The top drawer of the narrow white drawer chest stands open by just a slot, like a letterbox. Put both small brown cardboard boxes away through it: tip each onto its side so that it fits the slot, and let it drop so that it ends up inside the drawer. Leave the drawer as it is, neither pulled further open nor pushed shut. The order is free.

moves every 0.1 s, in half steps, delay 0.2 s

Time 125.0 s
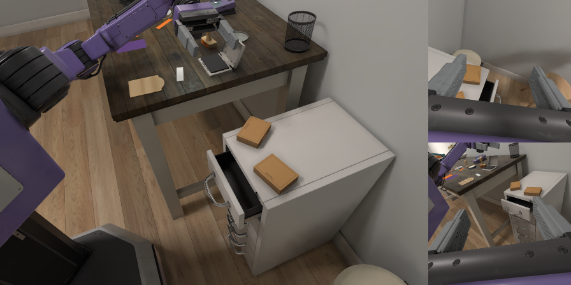C549 R449581251535513593593504464094e358546166 L497577386545526414415484450094e397596414

hold
L504496497498496504500e496492503
L512492495496490511500e491472509
L520488493493484521500e485452515
L526484489492478527500e488436518
L532482488492474532500e483428518
L533480486491470534500e484416516
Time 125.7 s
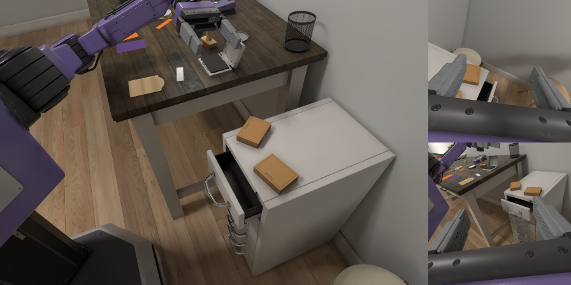C549 R449581251535513593593504464094e358546166 L499575385548527417419476446094e396592416

L535480483490468531500e484416512
L538480477489464524500e483418507
L541484470490460515500e481426501
L543490467491456504500e475434495
L541496468490458492500e477446492
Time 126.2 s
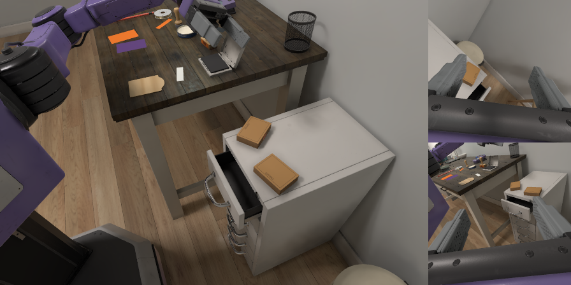C549 R449581251535513593593504464094e358546166 L508571380561534429444454431094e392571419

L539504471493462480500e477462492
L536510476493466471500e485486494
L533516482494468465500e493506496
L533522486492470464500e501532503
L534532489492470464500
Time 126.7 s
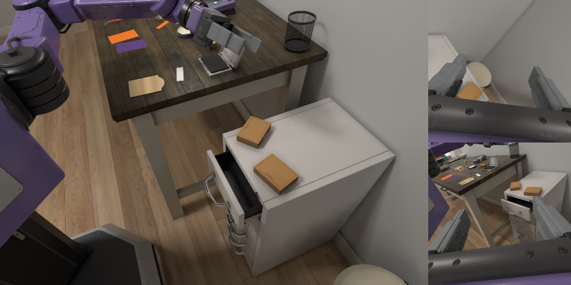C549 R449581251535513593593504464094e358546166 L516571374581523445459455421094e389564418

L538544489489468466500
L540556490487466470500
L540568490484464480500
L535580490484462491500
L524584490485464506500
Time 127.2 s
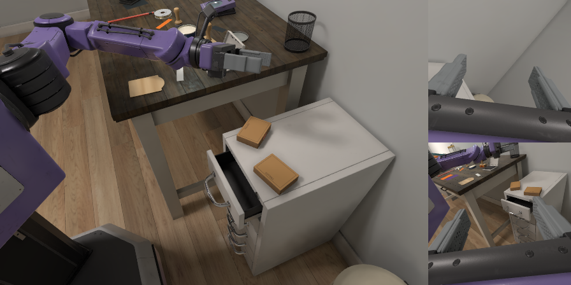C549 R449581251535513593593504464094e358546167 L524580372594497466467459415094e392578418

L511584492488466521500
L502578496490468531500
L497576501491470536500e553442520
L496572503492472539500
L495568504492472539500
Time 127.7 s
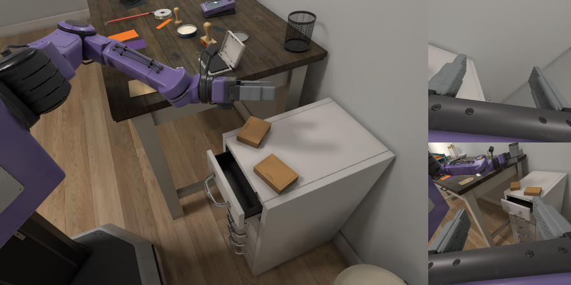C549 R449581251535513593593504464094e358546167 L527597370600503491494449414094e402584419

L493562505495474538500
L491558504497474539500
L489554508498474540500
L488548509498474540500
L487544511501476539500
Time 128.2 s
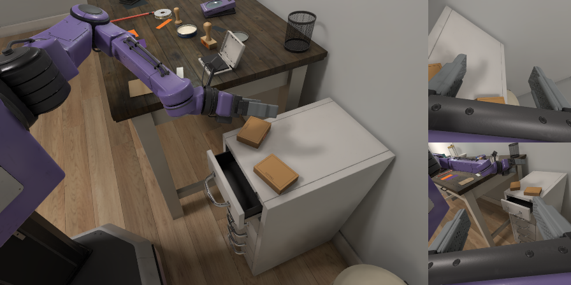C549 R449581251535513593593504464094e358546166 L526611371594532510526448419094e413576421

L487540511501476539500
L486540513503476540500
L486540513503476540500
L486538513503476540500
L485538515501476539500
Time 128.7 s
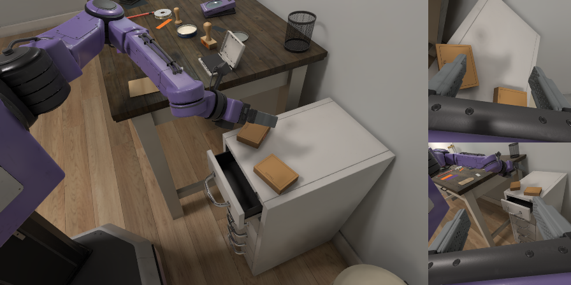C549 R449581251535513593593504464094e358546167 L523621374577558527555461426094e425573421

L483536514501476539500
L482536513501476539500
L483534511501478539500
L483534511502478538500
L486528508502480533500
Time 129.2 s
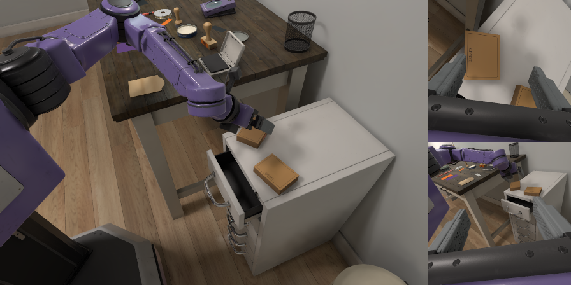C549 R449581251535513593593504464094e358546167 L520629377551577539576482437094e437571418

L489522508502484526500
L493514505502490517500
L495508504500494509500
hold
hold
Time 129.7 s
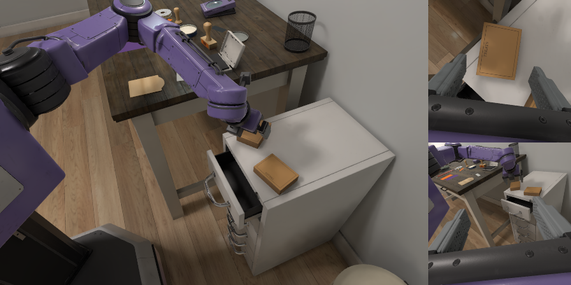C549 R449581251535513593593504464094e358546167 L517635378529584545585499447094e446569414

hold
L498516499500502500496
L498532499
L498544499502502501496
L500546500
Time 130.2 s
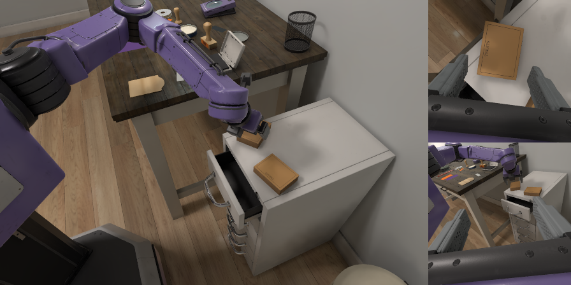C549 R449581251535513593593504464094e358546166 L517636378528585545585500447090e446569414

L501542498500500500497
L500538500
L498526499
hold
hold
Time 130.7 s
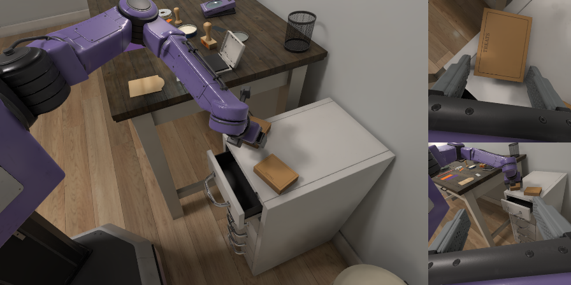C549 R449581251535513593593504464094e358546167 L517645378528585545585500447083e449570412

hold
L500500500500500500496
hold
hold
L500500500500500500496
hold
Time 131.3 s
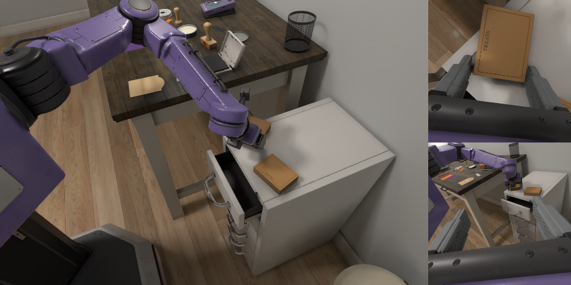C549 R449581251535513593593504464094e358546167 L517646378528585545585500447079e449570412

L500498500500500500496
hold
L500498500500500500496
L500500500
hold
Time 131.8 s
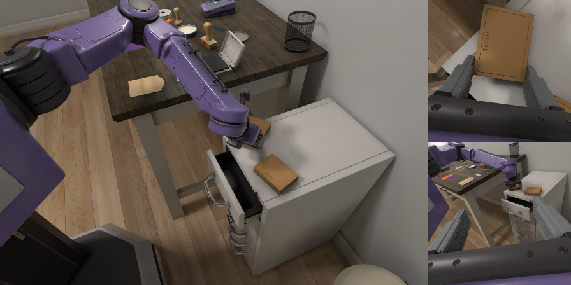C549 R449581251535513593593504464094e358546166 L517646378528585545585500447070e449570412

L500496500
L497480496494504506496
L492458493488508514500
L488434489481512522500
L484422487478514527500
L484422484476516530500
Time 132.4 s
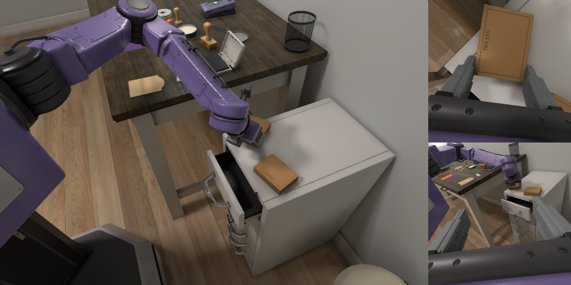C549 R449581251535513593593504464094e358546166 L516643378526587542584501445069e448570413

L482432483475518532500
L478448481474518531500
L477464480474518531500
L475480479473516533500
L473494478473518533500
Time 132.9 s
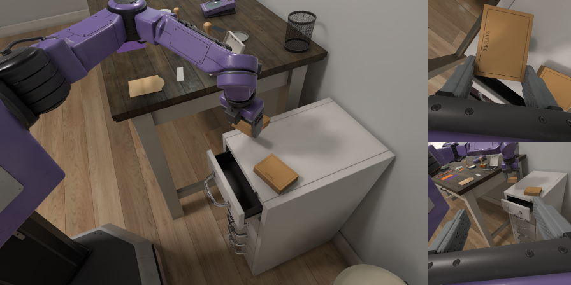C549 R449581251535513593593504464094e358546166 L513628374510597523575508435069e443569415

L471500477473518533500
L470502476473518533500
L470502476473518533500
L471502477473518533500
L470502479473518533500
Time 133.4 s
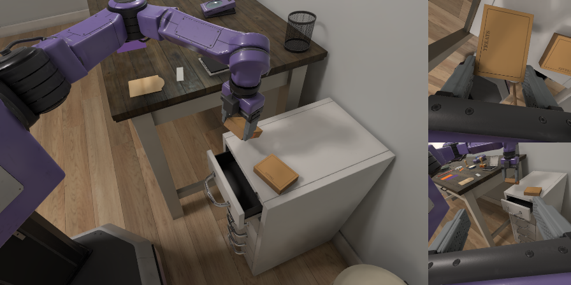C549 R449581251535513593593504464094e358546166 L507626370487599503563511423069e444569415

L470500479473518533500
L470500479473518533500
L470498479473516533500
L472498480474516531500
L474496481475516529500
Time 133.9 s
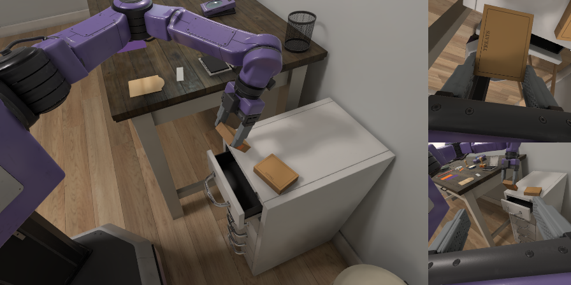C549 R449581251535513593593504464094e358546167 L500626365462592487549508413069e448568413

L476498485479514525500
L482498488485510519500
L490498492490506510500
L496498498495502504500
hold
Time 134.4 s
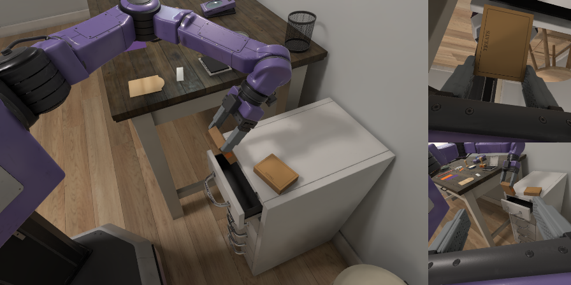C549 R449581251535513593593504464094e358546167 L495626361442578477538501408069e452567410

hold
L500500500
L498504499
L496520498501500498500
L495542497503500495500
L498570499504500493500
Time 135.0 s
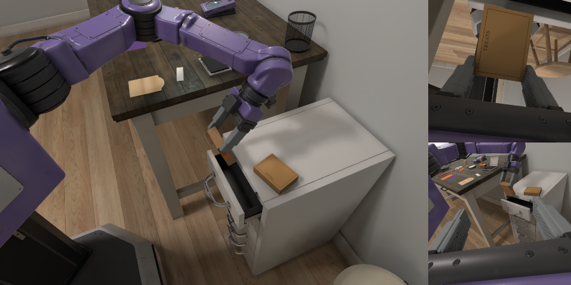C549 R449581251535513593593504464094e358546166 L494626361441577476538500407069e453567410

L506590501504500489500
L513594505505500482500
L517586507508500477500
L518568508510500474500
L517552507511500472500
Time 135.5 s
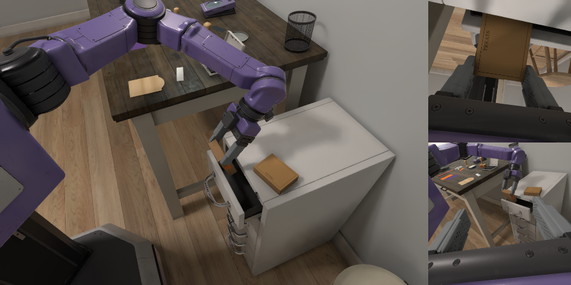C549 R449581251535513593593504464094e358546167 L495641361445581478537500407069e454568409

L515538506512500470500
L513528505513500468500
L511522504513500468500
L509518505513500468500
L507518504513500468500
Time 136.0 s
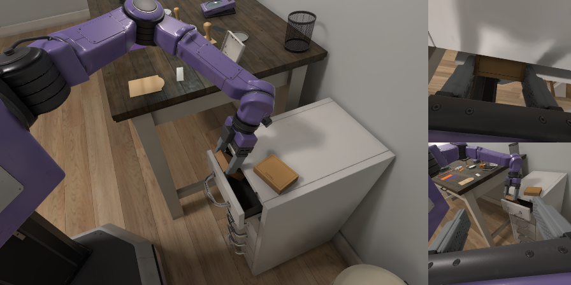C549 R449581251535513593593504464094e358546166 L498653362463592486537500407069e452569410

L507518504513500468500
L506516501514500467500
L505516503514500467500
L506518501512500466500
L505520503511500467500
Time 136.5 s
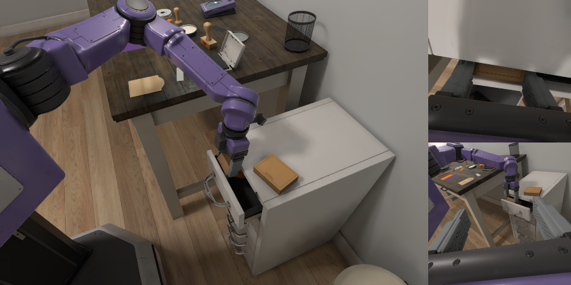C549 R449581251535513593593504464094e358546166 L500657363486599495537501407069e446570414

L506522501513500468500
L507522504513500468500
L508520502511500472500
L505516503509500475510
hold
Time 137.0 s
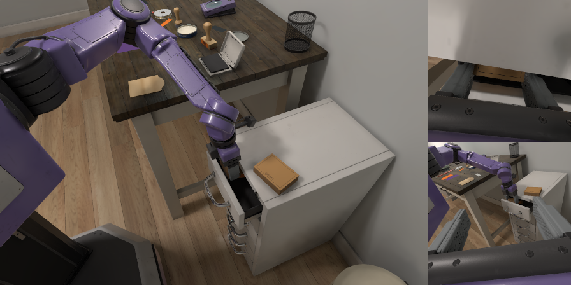C549 R449581251535513593593504464094e358546166 L501661363511599505538501407069e442571415

L500504500
hold
hold
hold
L493470496e489494508
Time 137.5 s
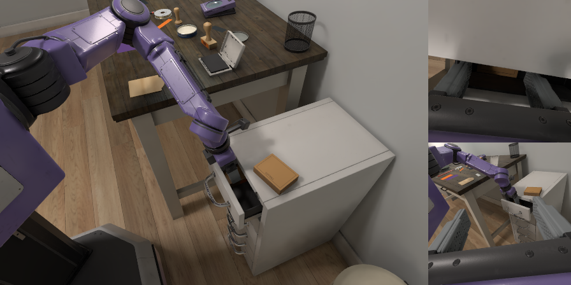C549 R449581251535513593593504464094e358546166 L502663364522597509538500407079e442571416

L487440495e470492513
L478406490e454490521
L476392489501504498500
L486396488499514497500
L504414489498526495515
L520446488498536492500
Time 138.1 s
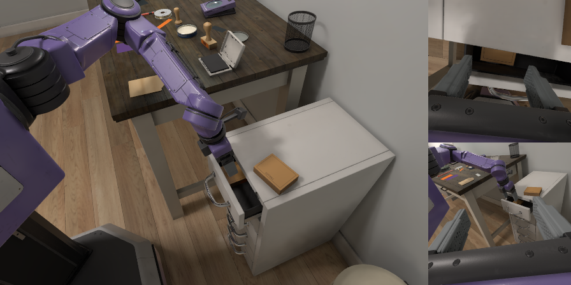C549 R449581251535513593593504464094e358546166 L499650362522597509537500407079e435570418

L533472491497542489500
L537490491498546487500
L540494490496546486500
L540496490496546486500
L537494491496546486500
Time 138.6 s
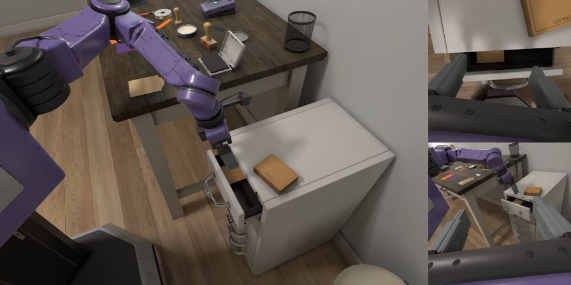C549 R449581251535513593593504464094e358546166 L503638360530596501512497401094e430570420

L537496491496546486500
L537494491496546486500
L537494491495546488500
L537494491495546488500
L535494490496546486500
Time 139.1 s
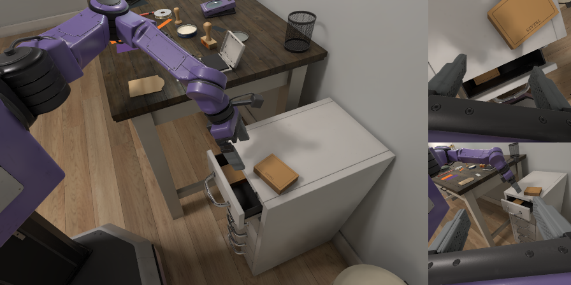C549 R449581251535513593593504464094e358546167 L511637358537592486477495403094e429571420

L535494490496546486500
L535494490498546487500
L535494490498546487500
L534494491498544487500
L533494491495542488500
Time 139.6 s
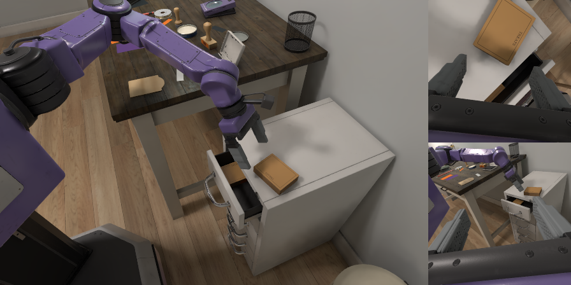C549 R449581251535513593593504464094e358546167 L520636355537588469441496419094e432571419

L527496492497536489500
L519496494498528492500
L511498497498516495500
hold
hold
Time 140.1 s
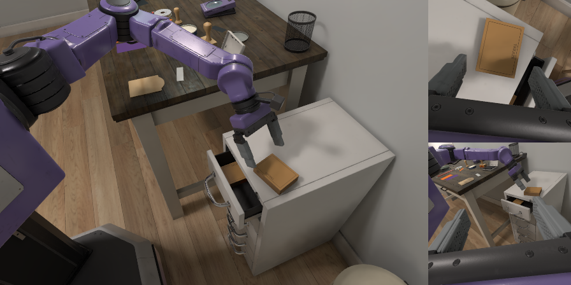C549 R449581251535513593593504464094e358546167 L526635354534584458422500437094e436571418

hold
L500516500502500501496
L498532499
L498544499502502501496
L500544500
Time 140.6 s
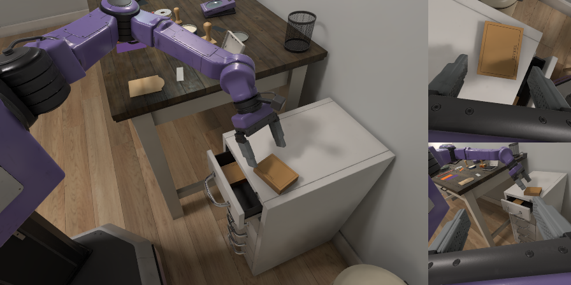C549 R449581251535513593593504464094e358546167 L526636354533584457420500439090e437571418

L499542502500500500497
L499536502
L500524500
L500512500
hold
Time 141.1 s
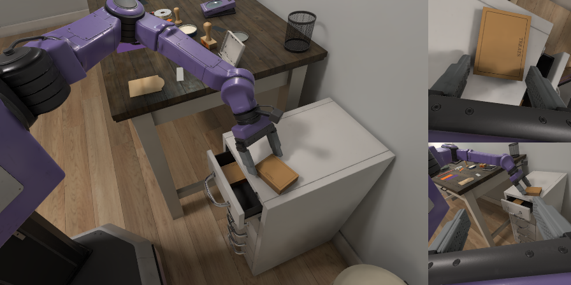C549 R449581251535513593593504464094e358546167 L526645354533584457420500440084e439571417

hold
hold
L500498500500500500496
hold
L500498500500500500496
L500500500
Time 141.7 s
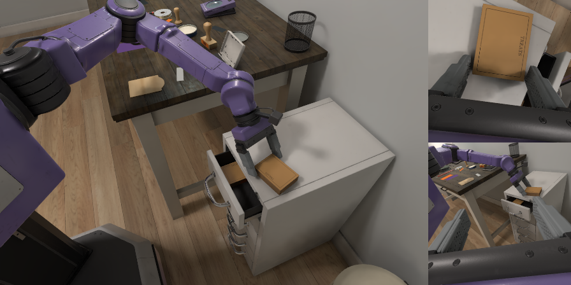C549 R449581251535513593593504464094e358546167 L526646354533584457420500440080e440571417

L500500500500500500496
hold
L500500500500500500496
hold
L500498500499500502500
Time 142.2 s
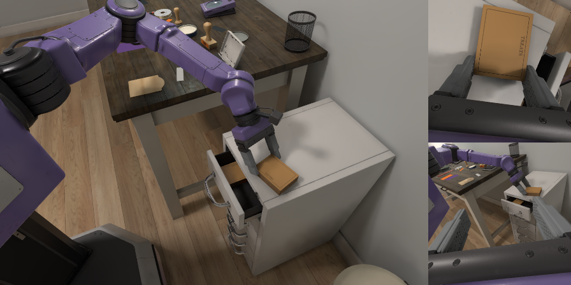C549 R449581251535513593593504464094e358546167 L526646354533584457420500440072e440571417

L497482501501494507496
L494462499504488514500
L492440498506480522500
L489428496508476527500
L486424497509474530500
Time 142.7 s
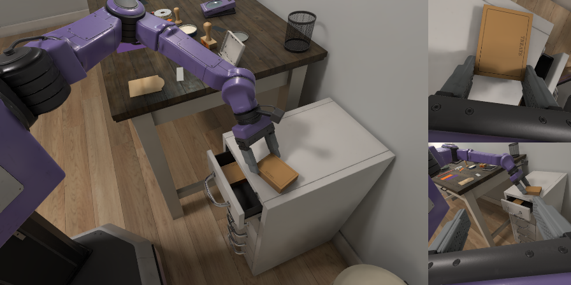C549 R449581251535513593593504464094e358546167 L526644354531586458422498437069e440571417

L486426497508474532500
L484434496508474532500
L482444495509472533500
L481460494509472533500
L480474491509472533500
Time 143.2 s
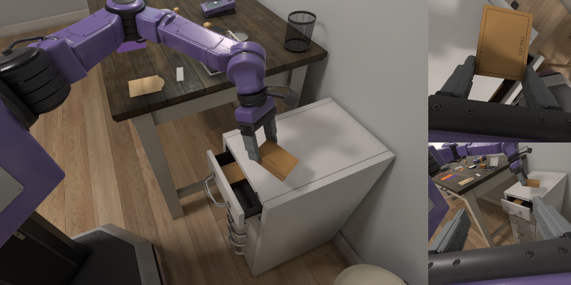C549 R449581251535513593593504464094e358546166 L523628353519593468437486424069e442569416

L478490490509472533500
L478500490509472533500
L476504489509472534500
L474506488509472534500
L474506488509472534500
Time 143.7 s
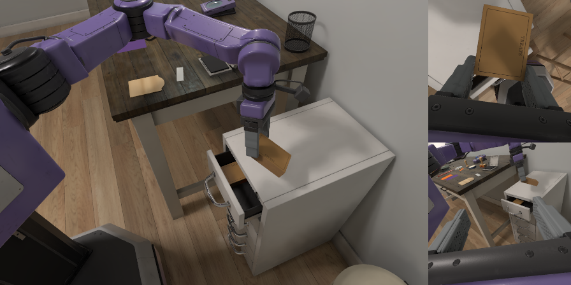C549 R449581251535513593593504464094e358546167 L518623351501597477459480411069e449567412

L474506488509472533500
L474504488509470533500
L474504488509470533500
L474504488509470533500
L475504487509472534500e526504482
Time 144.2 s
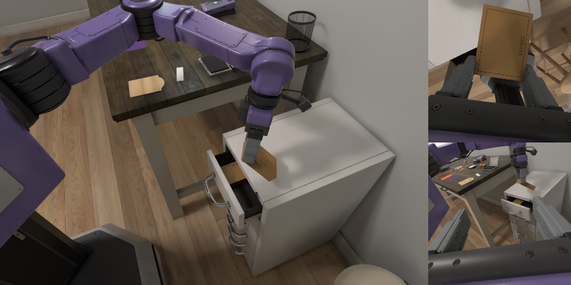C549 R449581251535513593593504464094e358546167 L513624349480596482485479403069e456565408

L475504487509472534500
L475502487509472534500
L475502487509472533500
L475500487509472533500
L475502487509472533500
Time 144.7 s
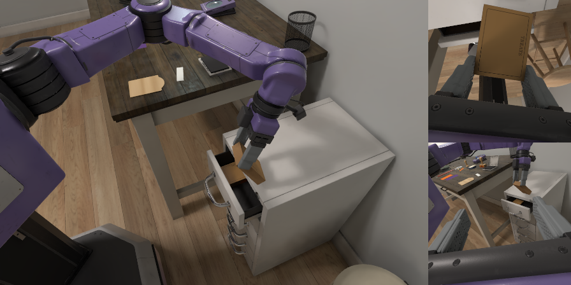C549 R449581251535513593593504464094e358546167 L508625346460590482511485402069e461566404

L478502486509474530500
L483502489507478524500
L487500491506484519500
L491500495503490511500
hold
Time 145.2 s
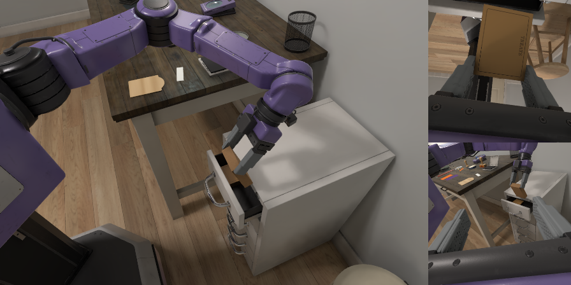C549 R449581251535513593593504464094e358546167 L503626343445580478533497406069e464566401

hold
hold
L499520497
L497544496502500496500
L501574498502500492500
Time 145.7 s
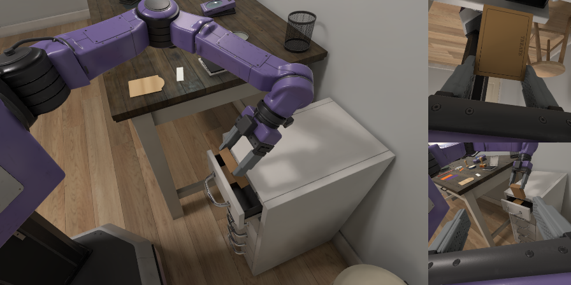C549 R449581251535513593593504464094e358546167 L502626343442578476537500407069e464567400

L506592501505500487500
L511594504505500482500
L515584506508500477500
L517566507510500474500
L517550507512500470500
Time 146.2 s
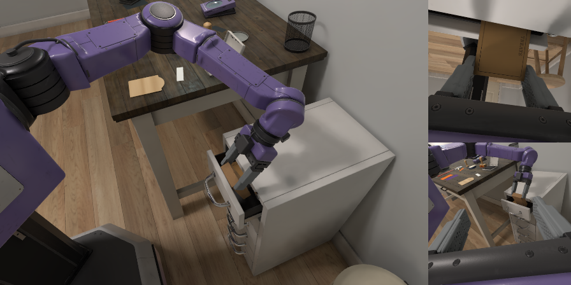C549 R449581251535513593593504464094e358546167 L503643343448582479537500407069e466570399

L515536506512500470500
L513528505512500470500
L511522504512498470500
L509520505512498470500
L509518505513500468500
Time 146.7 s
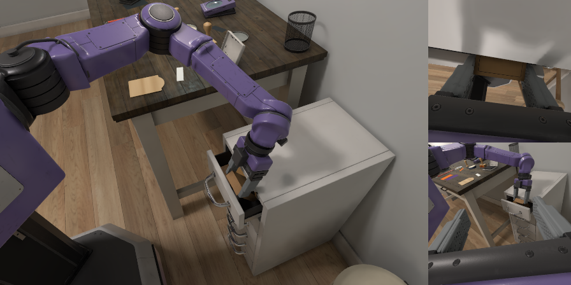C549 R449581251535513593593504464094e358546167 L506653344467593487537500407069e464571401

L507518504513500468500
L506518501514500467500
L505518503514500467500
L505518503514500467500
L505518503513500468500
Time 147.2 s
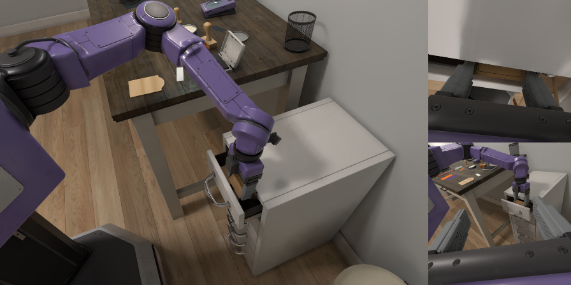C549 R449581251535513593593504464094e358546167 L508657345490599496538500407069e460571404

L506520501513500468500
L508522502513500468500
L506520501511500472500
L505516503508500477510
L504510502506500485509
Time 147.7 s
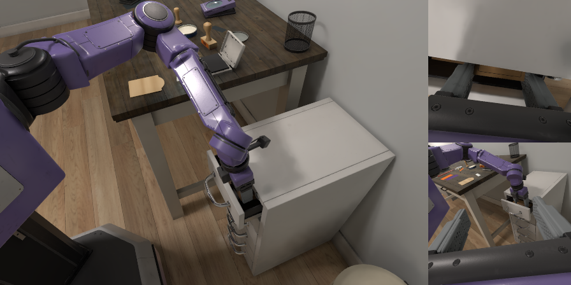C549 R449581251535513593593504464094e358546167 L509661345514599506538500407069e459571405

hold
hold
hold
hold
L494478499
L489452496
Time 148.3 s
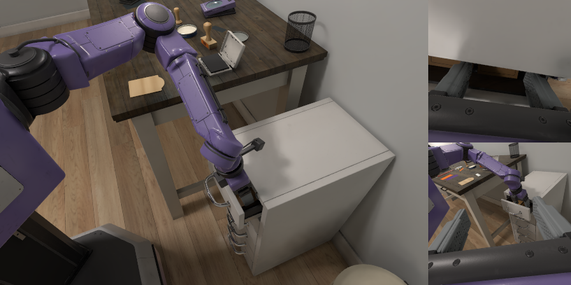C549 R449581251535513593593504464094e358546167 L510663346523597509538500407078e459572405

L482424492
L478408490
L476400489
L475398491500500500516
L475400491
